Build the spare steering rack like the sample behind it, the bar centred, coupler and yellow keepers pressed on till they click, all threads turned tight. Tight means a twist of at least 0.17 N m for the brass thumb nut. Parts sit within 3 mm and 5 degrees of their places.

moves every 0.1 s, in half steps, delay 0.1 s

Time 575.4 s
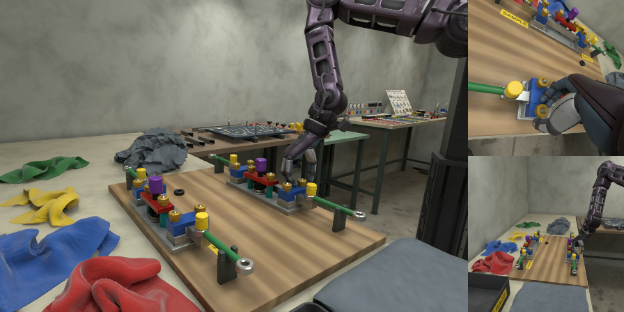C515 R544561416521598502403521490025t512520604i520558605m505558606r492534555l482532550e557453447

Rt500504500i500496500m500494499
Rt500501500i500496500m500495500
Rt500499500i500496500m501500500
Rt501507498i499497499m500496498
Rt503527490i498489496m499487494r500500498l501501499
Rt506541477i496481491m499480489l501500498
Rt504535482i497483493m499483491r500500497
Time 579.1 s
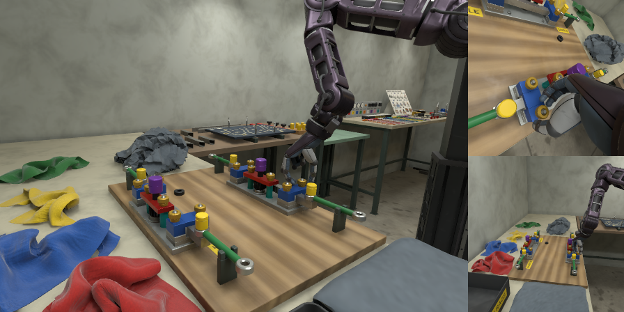C515 R544561416519598493409521535031t512517604i521560605m505561605r491535550l481534545e556456447

R496454500500482500500r500500502
R487452502500456500500t500501500l500500502
R479470504500428500500r500500501l500500501
R471486506500410500500r500500501
R468492506500404500500
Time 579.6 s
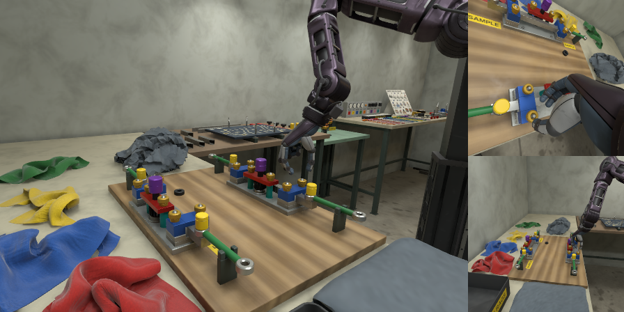C515 R541553416521598498403521509029t513518604i520560605m505560605r491534554l482533550e560447448

R468494506500404500500
R470494507500402500500r500499501
R472494507500404500500
R472494507500406500500
R471494506500406500500
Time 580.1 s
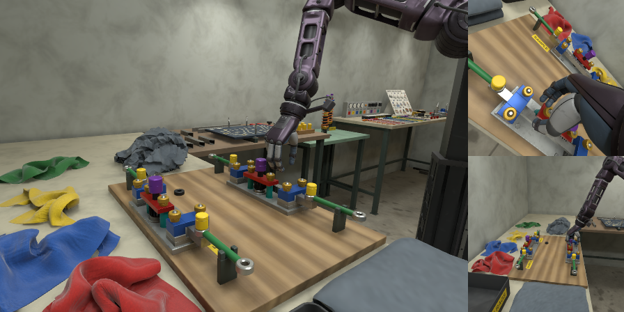C515 R533552419515598514428521434028t513518604i520560605m505560605r492534555l482533550e562444450

R474496505500408500500e496538521
R478508505500422500500
R483522504500442500500
R493530500500468500500
R498528496500486500500
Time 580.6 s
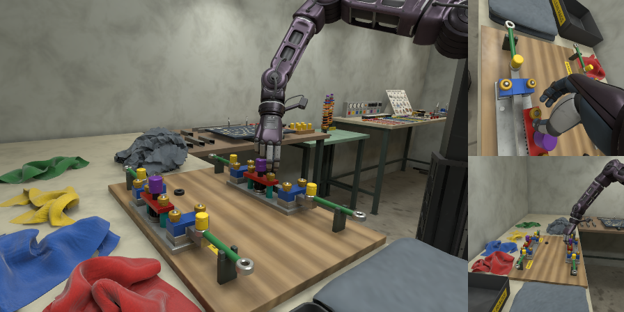C515 R526553421502598521487521403028t513518604i520560605m505560605r492534556l482533550e561453454

R502524497
R501522498
R503516499
hold
hold
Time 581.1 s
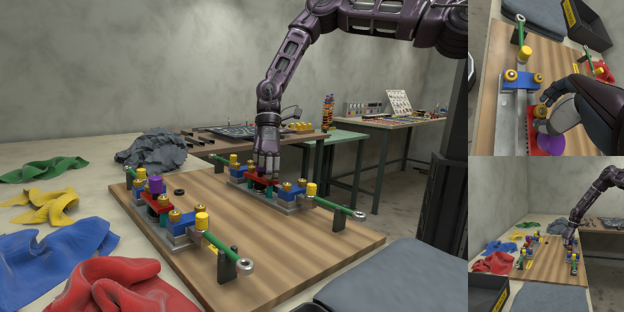C515 R526559421501598521493521402028t513518604i520560605m505560605r492534556l482533550e559458453

R501498498
hold
Rt500504500i500496500m500496500
hold
Ri500496500m500496500
Rt500503500i500496500m500496500
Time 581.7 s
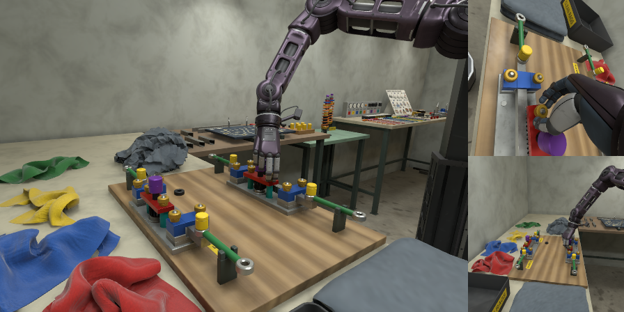C515 R526560421501598521493521402022t513521604i520556605m505556605r492534556l482533550e559458453

Rt500498500i500496500m500496500
Ri500496500m500496500
Ri500496500m501500500
Rt500506499i499498499m500497499
Rt503526492i498489496m499489495r500500498l500500499
Rt505540480i497481491m499481489l501500498
R501498498500510500500t505539479i497480491m499481489r500500497
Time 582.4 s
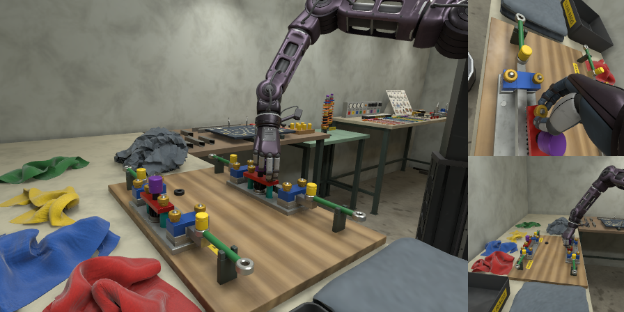C515 R526560421501598521493521402016t513523604i520552605m505552605r492534555l482533550e559458453

R499498497500528500500t505540476i494479490m500480489l501501498
R498496496500542500500t506542473i493480490m502479488r500500498l501500498
R497498498502546501500i496477488r500500498l500500498
R498498499502542501500t507542472i494479489m499477487r500500498l500500498
R497498498502538501500i495479489r500500498l500500498
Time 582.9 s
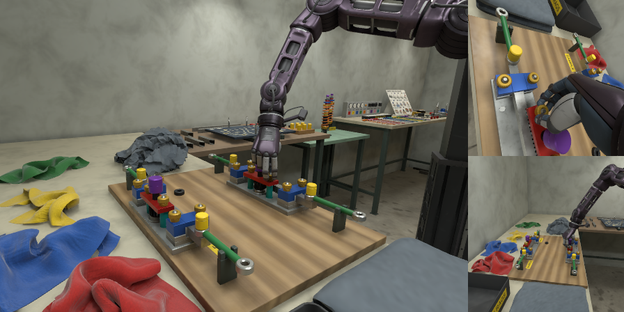C515 R526560421506598520471521406011t512526604i521548604m504551604r492534552l483533547e559456453

R497498498500532500500
R498498499500524500500m499477486r500501498l500501498
R498498499500516500500
R498498499502508501500
R497498501502506501500
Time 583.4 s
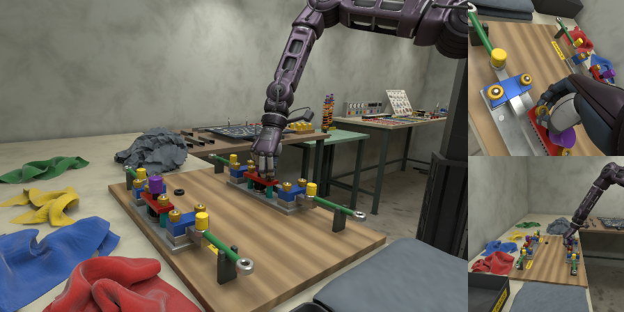C515 R526559421511598517449520416011t509526604i521548604m505551605r492534549l482534544e560455452

Rt511543472m499476486r500501499l500501499
R496498500502504501500
R496498500502504501500
R497498501500506500500
R497498501500506500500t511543471r500501499
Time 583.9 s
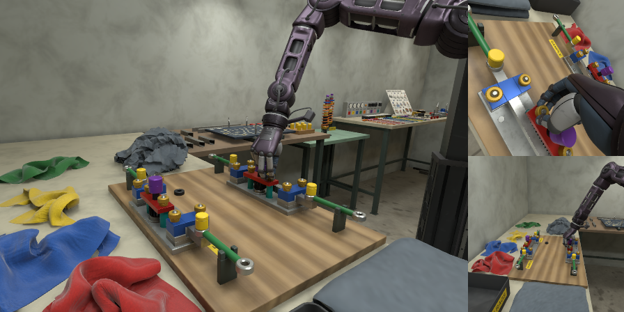C515 R526559421511598517447520418011t510526604i521548604m504551605r492535548l482535543e560454452

hold
hold
Rt509538478i496483491m500480489
Rt503516495i498493497m500492497
Rt500499500i500501500m500501500
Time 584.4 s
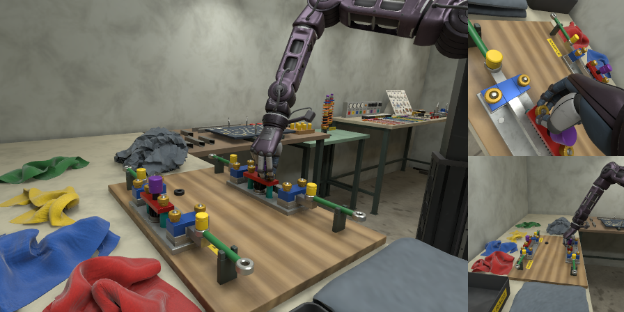C515 R526559421511598516445520419011t511526604i520548604m504551605r492536547l482535543e560454452

Rt500497500i501502500m500503500
Rt500496500i500504500m500505500
Rt501494500i500508500m501508500r500499501l500499501
Rt502495500i500509500m501505500r500498505l500498504
Rt502498500i499506500r500499504l500499503
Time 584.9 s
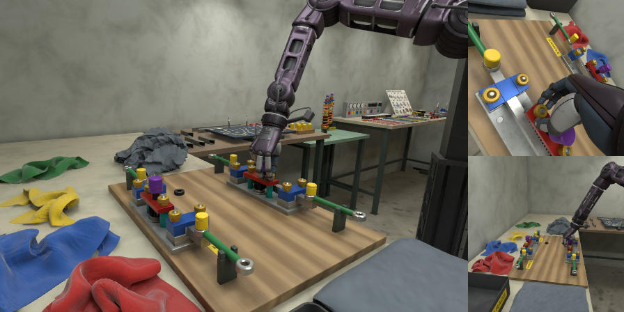C515 R525559421511598517444520419022t510520604i521554605m504557605r492536547l482535543e560454452

R502498497500498500500t501501500i499502500r500499503l501499505
R502498497500474500500r500500502
R502500497502446501500l500499503
R504500498503426499500i500499501r500500502
R504500498501426498500l500500501
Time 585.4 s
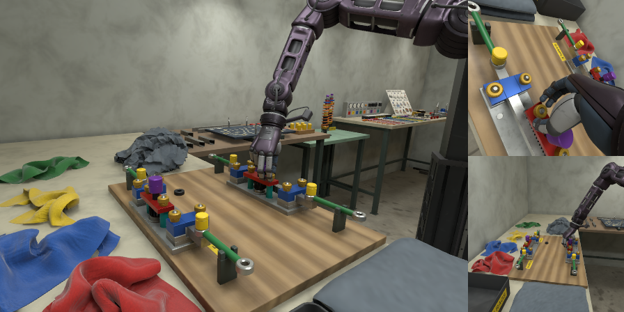C515 R525559421508598519459520411028t512519604i520560605m505559605r492534552l482533549e560455453

R504498498500448500500m501500500r500500502
hold
Rr500500502l500500501
hold
hold
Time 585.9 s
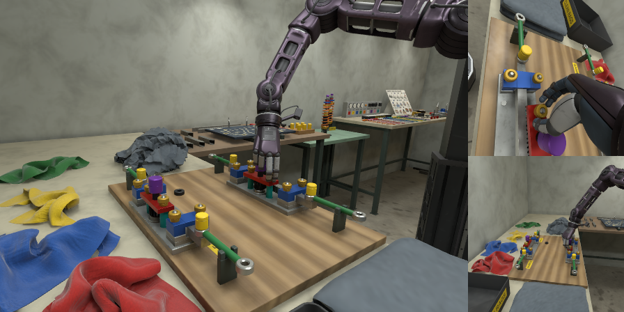C515 R526559421501598521492521402027t512519604i520559606m506559605r492534555l482533550e559458453

Rt500504501i500493500m500496501
hold
Rt500504500i500493499m500495500
Rt500505500i500493500m500494500
Ri499498500m500494500
Rt500501500m500494500
Rt502518494i498489496m499492496r500500499l501500499
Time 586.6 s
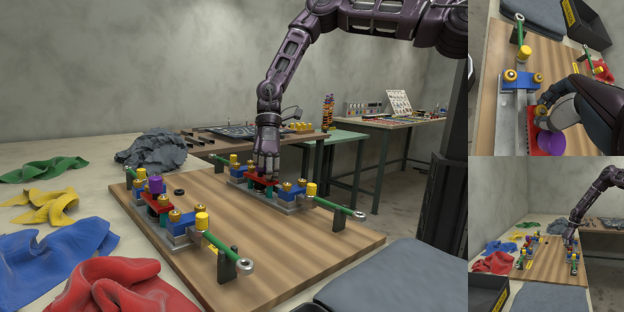C515 R526559421501598521492521402017t512523605i520552606m506552606r492534556l482533550e559458453

Rt505535483i497480492m499485491r500500497l501500498
Rt506541476i496477489m499481488
Rt504535481i495481491m499484491l501500498
R502498497500506500500t504534482m499485492r500500498l500500498
R499500497500522500500t505536480i495480490m500484491r500500498
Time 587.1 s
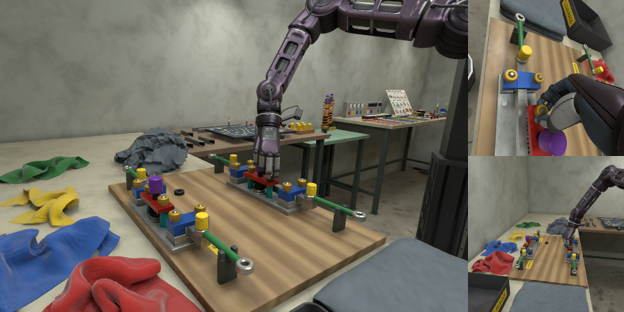C515 R526559421501598520492520402013t512525604i520551606m506551605r492534553l483533548e559458453

R499500497501534498500t505535482i497481491m498485492r500500498l500500498
R499500497500540500500t507539478i496480490m499483491r499500498
R499498497502538501500t507535482i495483493m498485492r499500498l500501498
R499498497502534501500t509537480i495483492m498483491r500500498
R499498497500526500500t511540476i493480490m500482490r500501498l500501498
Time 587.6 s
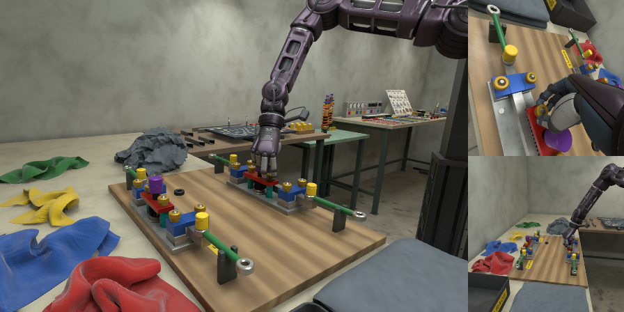C515 R525559421507598519465521409010t509526604i525548605m504550604r491534550l482533545e559456452

R503498495500518500500t511543472i490480489m498480489
R506498494500512500500t511544469i490478487m496480488
R503498495501508498500t513544469r500501499l500501499
Ri493476487m499479488
R499498497502504501500
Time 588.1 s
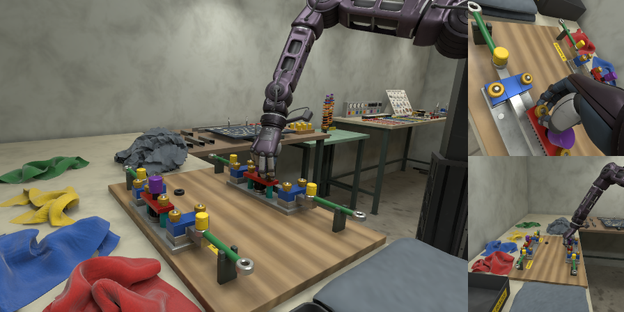C515 R526560421510598518454521414010t506527603i521548605m504551604r492535548l482534543e559455452

R499498497502504501500
R499498497500504500500t516544469i493476486r500501499
R500498496500504500500
hold
R500498496502504501500
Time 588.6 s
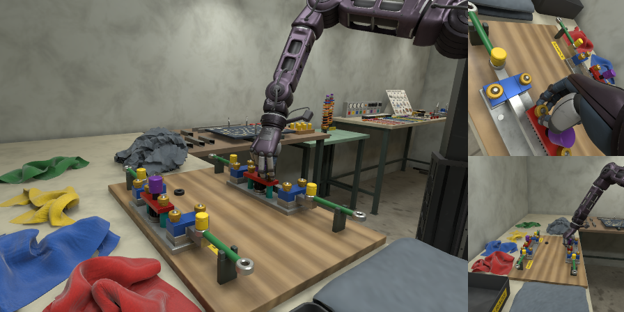C515 R526560421510598517451520415010t507527603i522548605m505551604r492536547l482535543e560455452

Rt517544469i493475486
hold
hold
Rt512529487i495485493m500488494
Rt501503500i500498500m500499500
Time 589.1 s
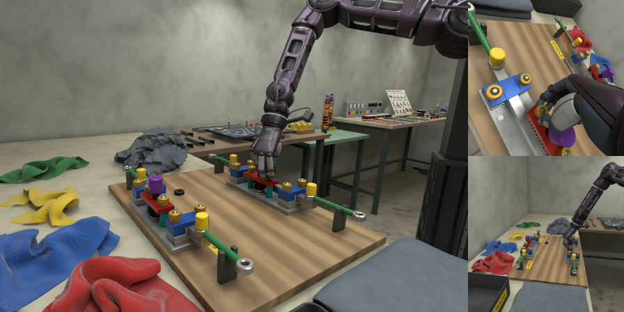C515 R526560421510598517450520416010t507527603i522548605m505551604r492536547l482535543e560455452

Rt500498500i501502500m500502500
Rt500497499i501504499m500503500
R501500498t502492499i501510499m500509500r500500501l500500501
Rt505493500i499511500m500511501r500499503l500500503
Rt505496501i498507501m500505501r500497504l500499503
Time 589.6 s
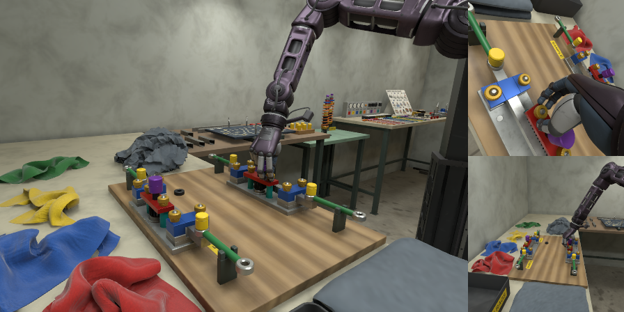C515 R525559421510598518450520416024t507520603i523556605m505557604r492536547l482535543e559454452

Rt504500501r500498505l501498504
R501490498t502502501i499499500m501498500r500499503l500499503
R501468498i499499500l500500502
R500444500r500500502l500500501
R496420507l500500501
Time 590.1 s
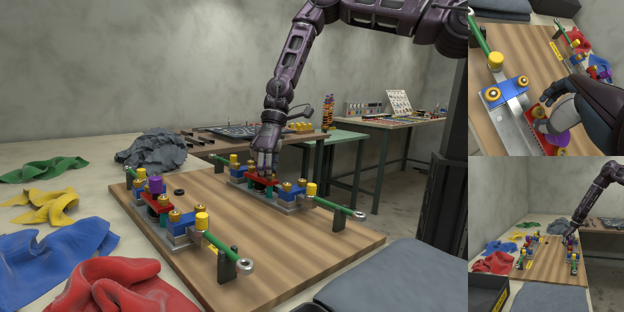C515 R525556421510598518450520416029t512518605i520560605m505560605r492534552l482534548e560452451

R484422526500502500500e528450508
R459444559500506500500r500500502l500500501e524482522
R446484577501508498500l501499501e510522530
R451522569501508498500e492546521
R468548541
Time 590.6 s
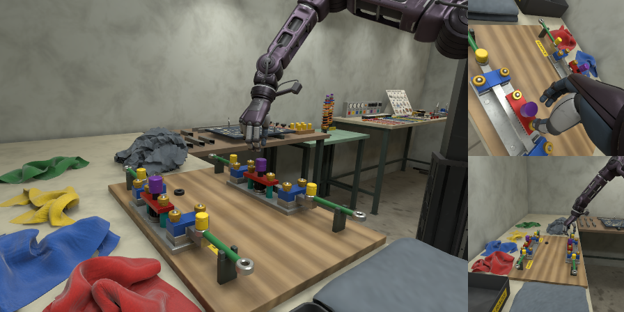C515 R517544433511598517446521418028t512519605i520560605m506560605r492534555l482533550e565445455

R485558517
R497554501
R502540497
R504530498
R503524499
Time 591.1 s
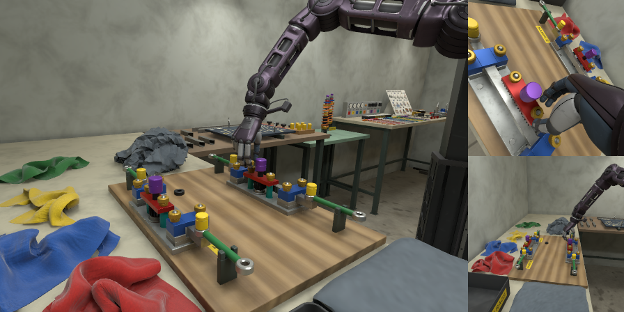C515 R514556436512598517445521419028t512519605i520560605m506560605r492534555l482532550e561456456

R501520498
R501510498
hold
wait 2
Rt501506500i500495500m500495500
hold
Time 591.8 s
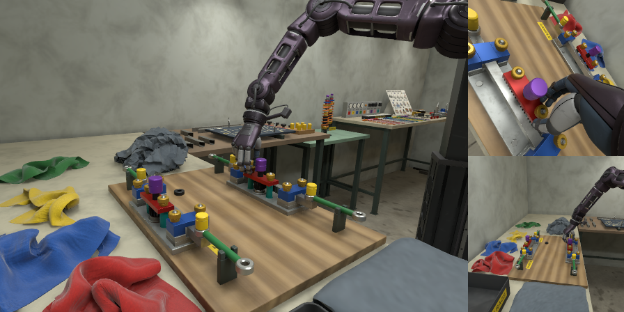C515 R514559436512598518445521419028t512519605i520559605m506560605r492534555l482532550e560459455

Rt500506500i500495500m500495500
Rt500500499i500494500m500495500
Rt500499500i500495500m500495500
Rt500502500i500498500m500499500
Rt502520494i499493497m499493496r500500499
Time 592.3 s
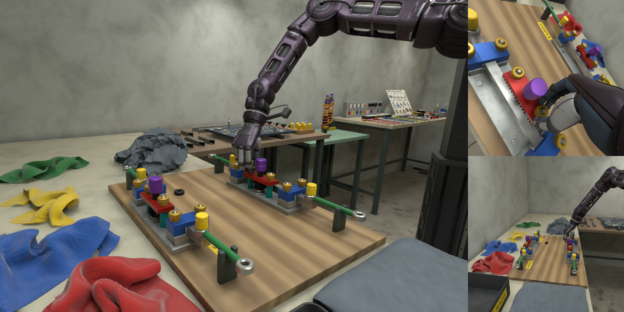C515 R514559436512598517445521419019t512522605i520553606m506553606r492534555l482532550e560459456

Rt505538482i497484493m499485492r500500498l500500498
R501498498499504502500t507547468i496477487m498478486r500500497
R498498499499518502500t507545470i496477488m499478487l501500498
R497498501499536502500i496477489m498477487r500500498l501500498
R497498501500546500500t506544469i496479490r500500498
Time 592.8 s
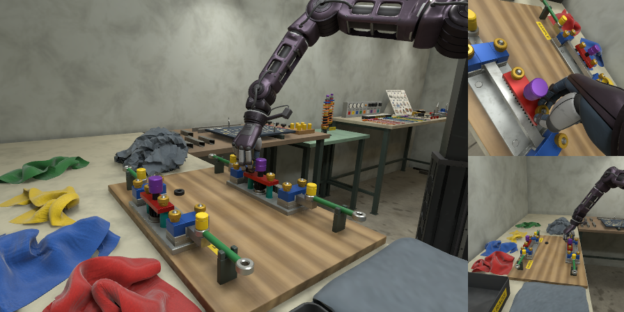C515 R515560436512598516442520421012t514526604i520549604m505552604r492534553l482533548e561459456

R496498500500546500500i495480490r500500498l500500498
R497498501500542500500
R497498501502536501500t505544470r500500498l500500498
R497498501502526501500
R497498501500518500500
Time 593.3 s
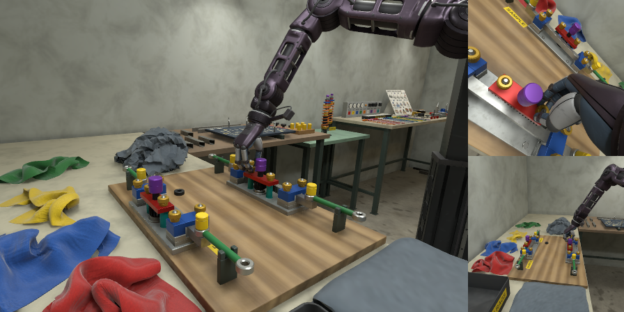C515 R515560436517598511418520446011t515527604i521549604m505552604r492533550l483533545e560456454

R497498501500512500500t504544470r499501498l500501499
hold
R498498499503506499500
hold
R497498501500504500500
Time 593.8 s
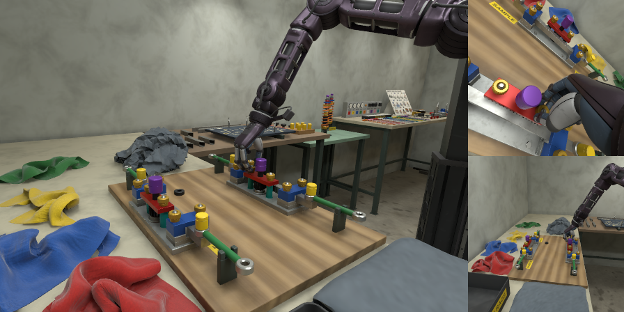C515 R515560436518598509413520454011t514526604i521548604m505552604r491534548l482534544e560455453

R497498501500506500500
hold
R497498501502506501500
hold
hold
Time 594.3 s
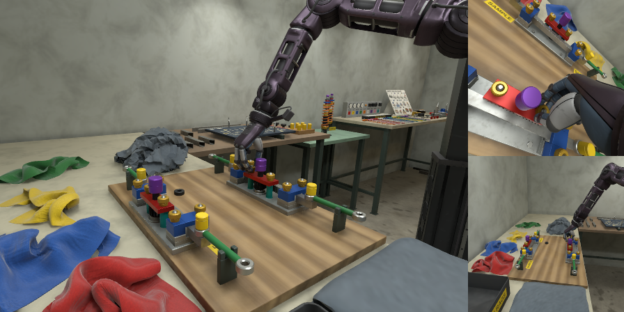C515 R515560436518598508412520457011t514526604i521548604m505552604r491534548l482534544e560455453

hold
Rt501528487i496489495m500486494
Rt500503500i500499500m500498500
Rt500498500i501502500m500502500
R500498500501500498500t500497500i501503500m499504500
Rt500494499i500508500m500508500r500500501l500500501
Rt499495499i499510500m500507500r500500503l500499502
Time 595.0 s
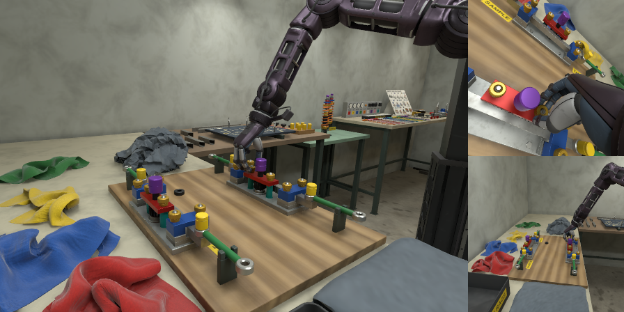C515 R514559437518598508411520458017t514522605i522551604m505554605r491534548l482534544e560455452

Ri498508500m500503500l500499504
Rt499500500i498503500r500500505
R501498498500486500500i499500501
R502500497500458500500r500500504l501500501
R502500497500436500500r500500502l501500501
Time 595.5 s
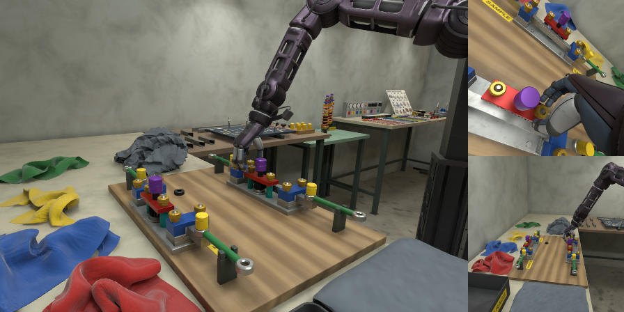C515 R514559437518598509413520456029t513518604i520560605m505560605r492534553l482533548e560455452

R505500496500426500500l500500501
R504498498502436501500t500501500l500500501
R502498497502464501500l500500501
R501498498500488500500l500500501
hold
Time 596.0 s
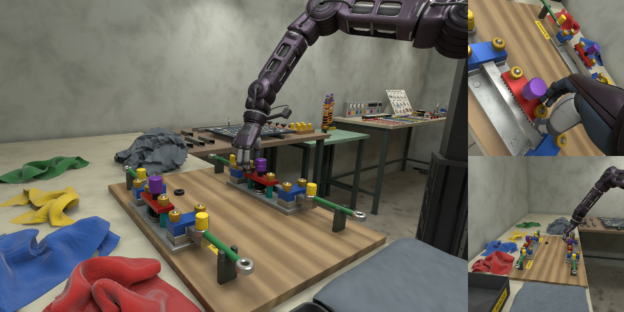C515 R514559437511598517444520420027t513519604i520559605m505560605r492534555l482532549e560459455

hold
Rt500504500i500495500m500496500
hold
Ri500494499m500496500
Rt500499500i500494499m500496500
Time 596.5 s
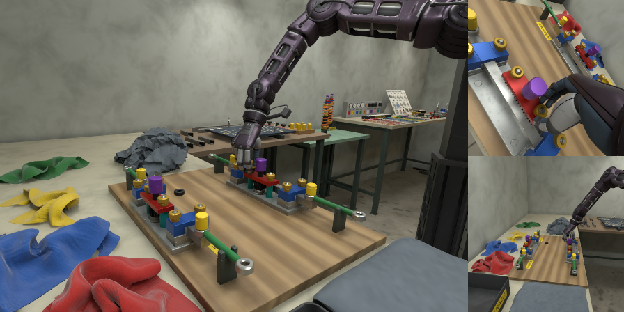C515 R514559437511598517445520419022t513522604i520556606m505557605r492534555l482532550e561459455

Ri500495500m500496500
Ri500501500m500496500
Rm500496500
Rt500501500i499498500m501500500
Rt501517496i498489498m500493497r500500499l501500499
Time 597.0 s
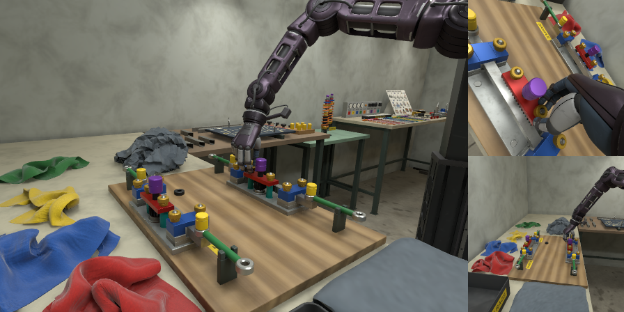C515 R514559436511598517445520419019t513521604i520554605m505552605r492534555l482532550e560459455

Rt503529489i497483494m499487493r500500497l501500498
R503498499500502500500t503525490i498486494m499488494
R501500498500516500500t504529488i498483493m500487494l501500498
R501500498500534500500t505532484i497481491m500486493r500500498l501500498
R501498498500544500500i496481492m499487493r500500498
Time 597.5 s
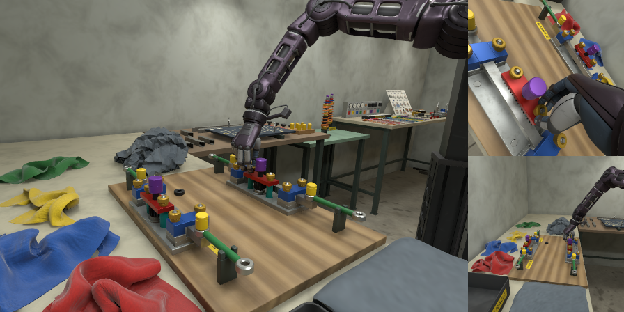C515 R514560437512598516442520421014t512524604i520551605m505550604r492534553l483532548e561459456

R501498498500546500500t507536480i497479490m498485491r500500498l500500498
R502498501500542500500m500485492r500500498l500500498
R500498500500536500500i501478490m501486493r500500498
R501498498500526500500t509539477i498476488m500484491r500500498l500501499
R502498497503516499500t509534482i497479490m500487493r500501498l500501499
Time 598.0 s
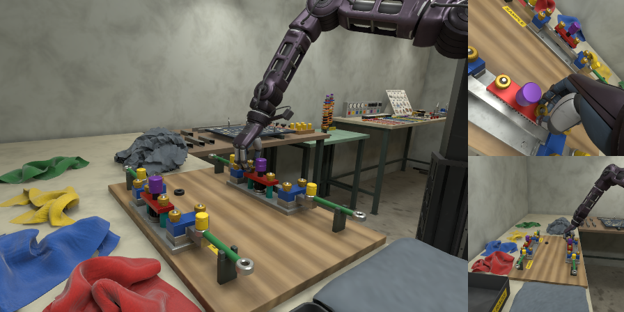C515 R514560437517598510418520446012t509525603i519551605m504549604r492534550l483533545e560456454

R506498494501510498500t509535481m497485492
Rt511535481l500501499
R503498495500504500500t511533483i495481491m501488493r500501499
R503498495500504500500t512536479i494478489m502488493
R503498495500504500500t513539475i493476487m501486491l500501499
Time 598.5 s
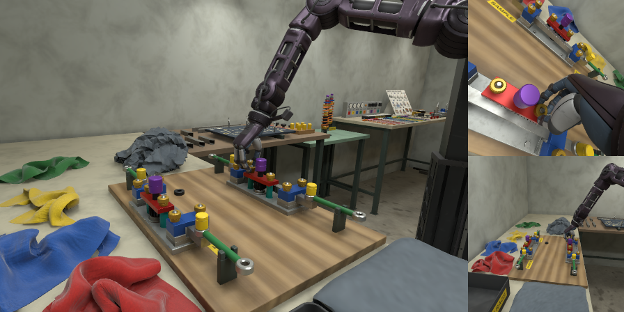C515 R514560437518598509413520455009t508526603i522550605m503547603r492535548l482534543e560455453

Rt513540473i493474486m500484490r499501499
R502498492501502498500
R504496490501504498500i493473485
hold
R501498494
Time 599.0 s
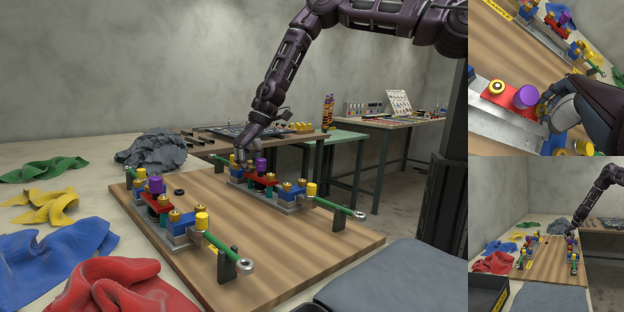C515 R514560437518598509412520458009t508527603i521551605m503547603r491536547l482535542e560455452

Rt515540473m501485491
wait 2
Rt510526488i496484493m501491495
Rt501503500i500498500m500499500
Rt500498500i500502500m500502500
Rt500497500i500504500m500504500
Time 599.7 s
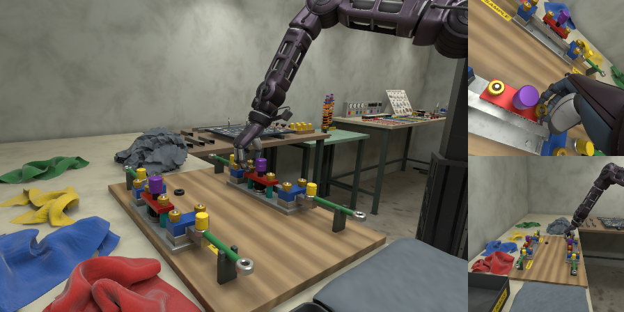C515 R514560437518598508411520458012t507525603i522552605m503548604r491536547l482535542e560455452

Rt502494499i500508499m500508500r500500501l500500501
Rt504494501i499508500m501511501r500499503l501498502
Rt506495501i499504500m502509501r500498506l500499504
Rt504499501m502504501r500500504l500498505
R503498499500486500500r500500502l500499504
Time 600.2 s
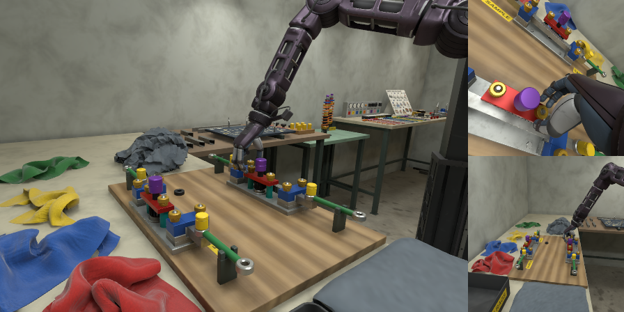C515 R514560436519598509412521458029t512518604i521560605m504560605r491534551l482534545e559455452

R504498498500458500500r500500502l501499503
R502498497499434502500e509526524
R502500497500424500500t500501500
R504500498502436501500r500500502l500500501
R504498498502464501500
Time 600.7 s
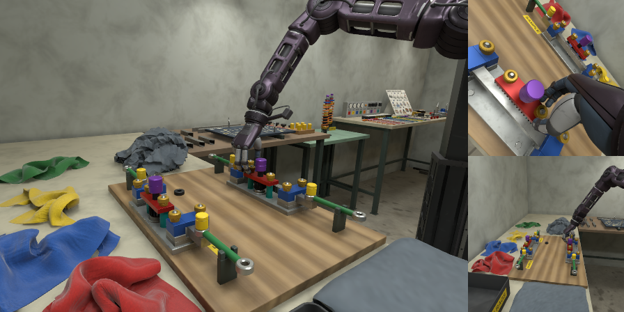C515 R514560437513598515437520425028t513519604i520559605m505560605r491534554l482532549e561458455

R502498497500488500500
hold
hold
Rt500503500i500496500m500496500
hold
Rt500503500i500496500m500495500
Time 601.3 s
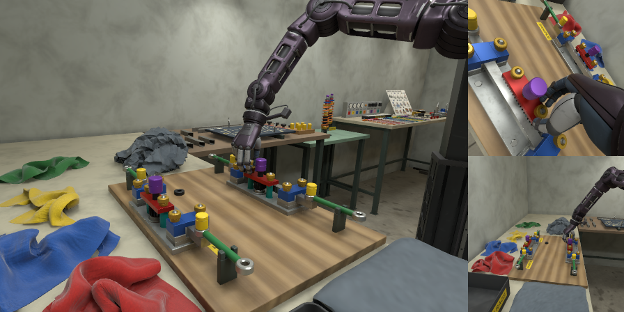C515 R514560437511598517445520419026t513520604i520559605m505559605r491534555l482532550e561460456

Rt500503500i499496500m500495500
Ri500496500m500495500
Rt500498500i500496500m500495500
Ri500496500m500501500
Rt501508498i499497499m500497498
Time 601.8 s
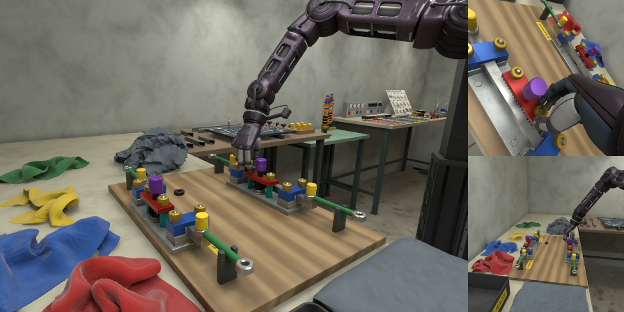C515 R514560436511598517445520419018t513521604i520552605m505552606r491534555l482532550e561459456

Rt503528490i498488495m499488493r500500498l501501499
Rt504536483i497484492m499483491l501500498
R501498498500502500500t504533484i497484493r500500498
R499498497500514500500t504533484i497484493r500500498l501500498
R498498499502530501500t505535482i497483492m501484492r500500498l501500498
R498498499502540501500t506539478i497480491m501482491r500500498
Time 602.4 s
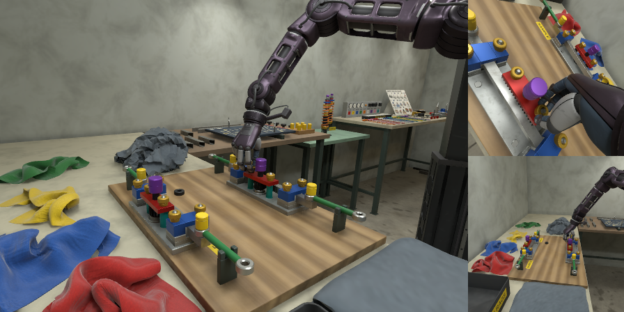C515 R514560437512598516442520421013t512525604i520551604m503550604r491534553l482533548e561459456

R499498497500540500500t507542474i496478489m501482490r500500498l500500498
R498498499500536500500t509543471i497476488m502482489r500500498l500500498
R500498500500530500500r500500498
R504498498500522500500r500501498l500501498
R502498497501516498500
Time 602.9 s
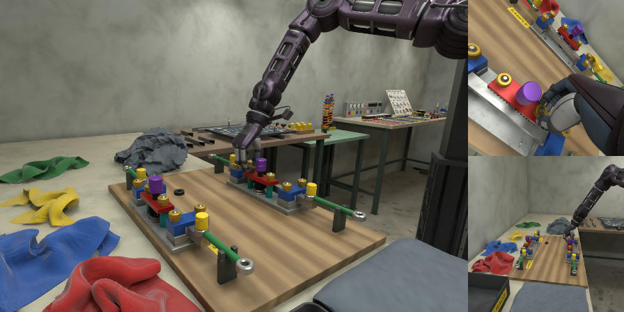C515 R514560437516598512421520442012t510525604i519551605m505549604r492534550l482533545e560457454

R502498497501510498500
Rm499481489r500501499l500501499
R502498497502504501500
hold
R502498497501504498500
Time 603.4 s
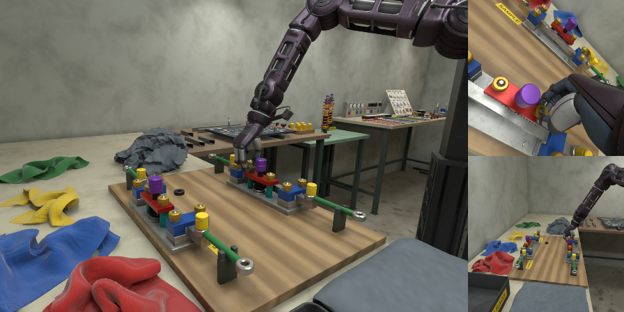C515 R514560437517598510416520449011t508526603i520550604m505549604r492536548l482534543e560456453

R502498497501504498500t513543471r500501499l500501500
R502498497501504498500
R502498497500504500500
hold
hold
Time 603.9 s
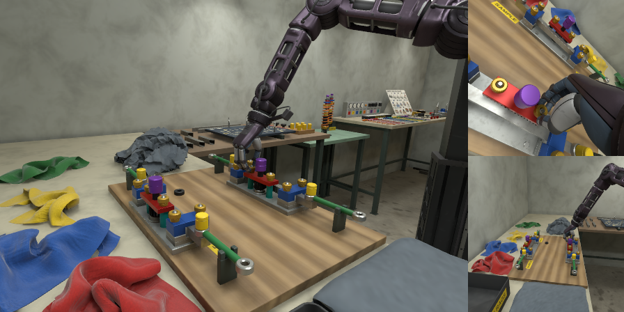C515 R514560437518598510415520452011t508525603i520550604m505549604r492537547l482535543e560455453

hold
Rt509528488i498486494m499489494
Rt501503500i500499500m500499500
Rt500498500i500502500m500502500
Rt500497499i500504500m501504500
Rt501493499i500509500m501508500r500500501l500500501
Rt504494500i499509500m501509500r500498503l500498502
